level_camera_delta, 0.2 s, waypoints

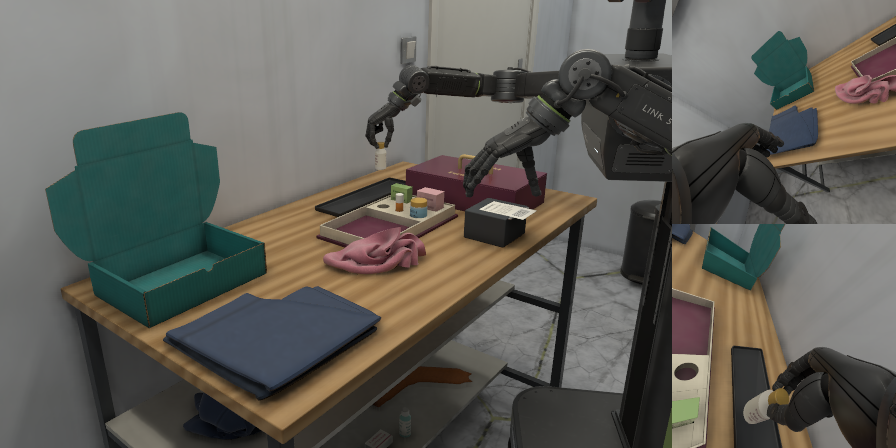R 115 400 1643, 0 100 0, -100 0 -6, 13, tips 13 24 104, 20 49 106, 5 50 105, -8 35 48, -18 35 43. L 252 288 869, 0 100 0, 98 0 -20, 81, tips 13 10 103, 18 -89 104, 3 -90 105, -11 -90 102, -24 -88 86. Base. Camera 1376, -1 36 93, 100 3 0

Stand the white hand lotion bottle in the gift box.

R500502427499500500487t502518494i498490497m500491497r500500500l501499501 L500500500 B500500500
